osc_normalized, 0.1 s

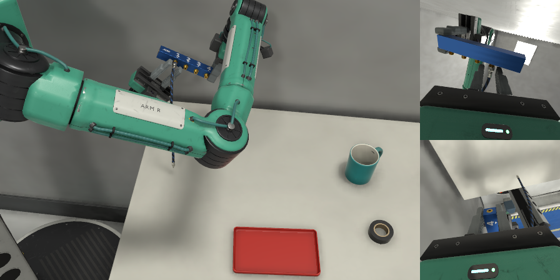R 576 -179 268, -35 23 -91, -69 -72 8, 25. L 482 -130 307, 53 -43 73, -49 55 68, 23. Camera -45 -996 1214, 38 52 -77, 79 -61 -1

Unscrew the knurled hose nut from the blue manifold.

[-0.001, 0.003, 0.001, 0.000, 0.000, 0.000, 1.00, -0.001, 0.004, 0.003, 0.140, 0.166, 0.000, 0.58]
